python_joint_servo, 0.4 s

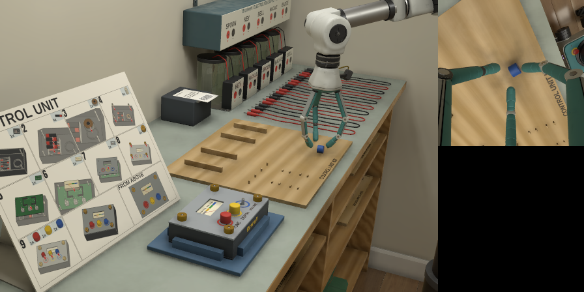R joints 58 69 -77 111 -107 78 102, 399 -293 40, 0 0 -100, -51 86 0, 40, tips 0 -27 199, 23 13 200, -23 13 199. Torso joints 459. Base. Camera 45 1179 616, 37 -85 -37, -91 -41 5
arm.servo_j([1.013, 1.203, -1.343, 1.943, -1.871, 1.367, 1.783])
arm.gripper.move(0.040)
arm.move_thumb(0.000, -0.027, 0.199)
arm.move_index(0.023, 0.013, 0.200)
arm.move_middle(-0.023, 0.013, 0.199)
torso.move(0.459)
base.move(0.000, 0.000, 0.000)

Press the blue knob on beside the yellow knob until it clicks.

arm.servo_j([1.010, 1.182, -1.341, 1.906, -1.873, 1.362, 1.776])
arm.gripper.move(0.041)
arm.move_index(0.023, 0.013, 0.199)
